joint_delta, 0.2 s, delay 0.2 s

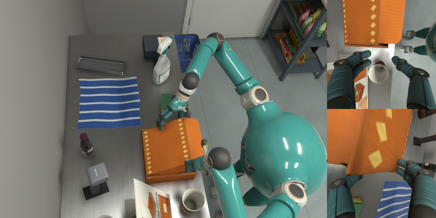R joints 131 92 -80 122 104 -60 40, 508 -159 115, 41 42 -81, 80 25 54, 69, tips 0 -43 145, 12 43 147, -12 42 147. L joints 133 65 -53 102 -61 102 -103, 433 88 219, 7 -26 -96, -100 1 -8, 46, tips 0 32 145, 12 -31 146, -12 -31 146. Torso joints 367. Base. Camera 698 478 1307, -13 -51 -85, -99 13 7

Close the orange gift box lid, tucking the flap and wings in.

R498496498499499500501497t500500501i500497500m500499500 L506473495479499500509501t500500500i500500500m500500500 B500500500
